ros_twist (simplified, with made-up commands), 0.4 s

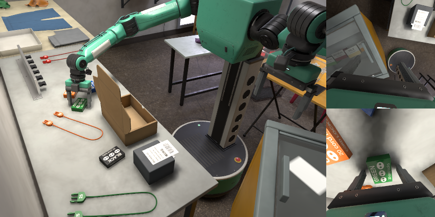R 796 -210 17, 16 20 -97, -76 65 1, 87. L 459 537 389, 0 0 -100, 0 -100 0, 110. Base. Camera 1004 778 744, -46 -64 -62, -83 55 5

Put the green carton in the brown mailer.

right_twist: {linear: {x: 0.001, y: -0.001, z: -0.001}, angular: {x: 0.00, y: 0.00, z: 0.00}}
right_gripper: {position: 0.055}
left_twist: {linear: {x: 0.000, y: 0.000, z: 0.000}, angular: {x: 0.00, y: 0.00, z: 0.00}}
left_gripper: {position: 0.110}
cmd_vel: {linear: {x: 0.000, y: 0.000}, angular: {z: 0.000}}
